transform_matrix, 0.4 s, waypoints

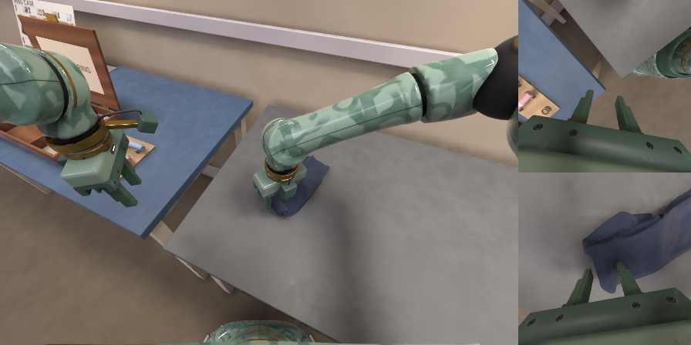R 441 -46 30, 0 0 -100, 46 -89 0, 44. L 385 247 163, 0 0 -100, -98 -22 0, 40. Base. Head 0 52. Camera 175 0 486, 62 0 -79, 0 -100 0
right matrix: 0.886 0.463 0.003 0.441 0.463 -0.886 0.003 -0.046 0.004 -0.001 -1.000 0.030; gripper: 0.044
left matrix: 0.216 -0.976 -0.002 0.385 -0.976 -0.216 0.002 0.247 -0.002 0.002 -1.000 0.163; gripper: 0.040
base: 0.000 0.000 0.000
head: 0.000 0.906

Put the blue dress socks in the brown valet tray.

right matrix: 0.885 0.465 0.003 0.446 0.465 -0.885 0.000 -0.051 0.003 0.001 -1.000 0.060; gripper: 0.047
left matrix: 0.217 -0.976 -0.003 0.384 -0.976 -0.217 0.003 0.245 -0.004 0.003 -1.000 0.163
base: 0.000 0.001 0.000
head: 0.002 0.908
